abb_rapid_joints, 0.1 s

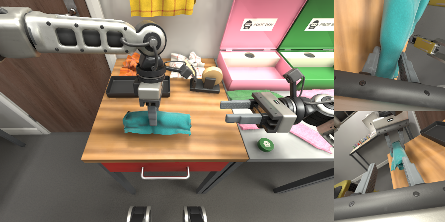R joints -3 54 -8 114 -46 64 -63, 343 -153 956, 5 99 -9, 95 -8 -31, 50. L joints 93 21 -100 97 -74 85 -19, 368 37 899, -26 0 -97, -96 6 26, 36. Torso joints 382. Base. Head 0 52. Camera 115 0 1248, 62 0 -79, 0 -100 0
T_ROB_R: MoveAbsJ [-2.5,54.1,-7.7,114.1,-45.6,63.8,-62.7], vmax, fine, tool0;
T_ROB_R: g_MoveTo 49.7;
T_ROB_L: MoveAbsJ [92.8,20.5,-100.0,97.4,-74.0,84.5,-19.0], vmax, fine, tool0;
T_ROB_L: g_MoveTo 36.1;
Set_torso [382.4];
Set_base [0.0,0.0,0.0];
Set_head [0.0,52.0];

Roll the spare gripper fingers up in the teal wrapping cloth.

T_ROB_R: MoveAbsJ [-1.5,51.1,-7.0,112.6,-46.3,67.0,-70.4], vmax, fine, tool0;
T_ROB_L: MoveAbsJ [93.0,20.4,-99.4,96.0,-72.2,85.9,-19.7], vmax, fine, tool0;
T_ROB_L: g_MoveTo 30.6;
